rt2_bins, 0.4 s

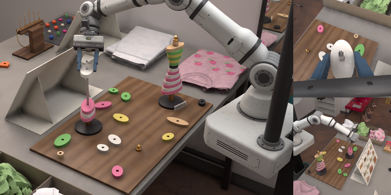R 593 363 280, -47 52 -71, 74 67 0, 47. Camera -638 1394 1144, 57 -63 -52, -73 -69 4

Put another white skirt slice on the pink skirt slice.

0 129 128 58 128 128 128 168
